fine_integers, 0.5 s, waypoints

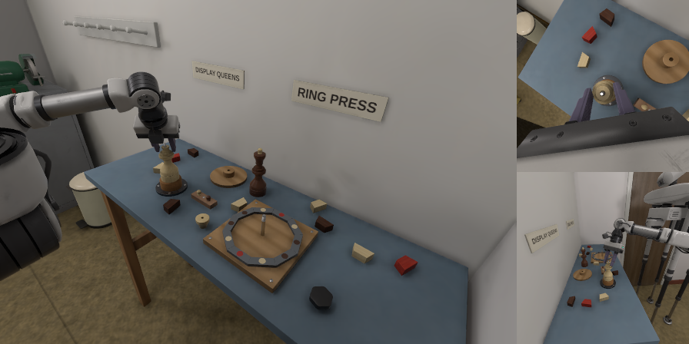R 683 192 153, 39 27 -88, 56 -83 -1, 38. Base. Camera 189 -365 498, 77 36 -52, 45 -89 5
68329,19193,15262,-27827,-8513,-7007,3763,0,0,0

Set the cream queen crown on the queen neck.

66974,16587,17050,-27535,-9989,-6080,4463,-7,10,0
